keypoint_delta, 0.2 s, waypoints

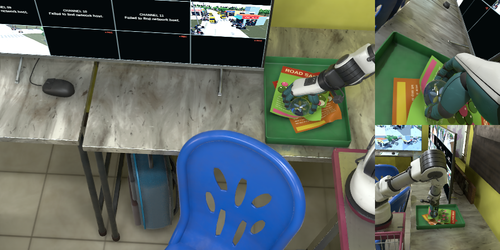R 351 1463 1137, 0 100 0, -95 0 32, 58, tips 15 10 124, 22 81 125, 4 84 126, -13 77 121. Camera 1490, 0 81 59, 100 0 0

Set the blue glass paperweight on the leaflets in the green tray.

R505486501486499504513499497t501522497i499490499m500492499r500498500
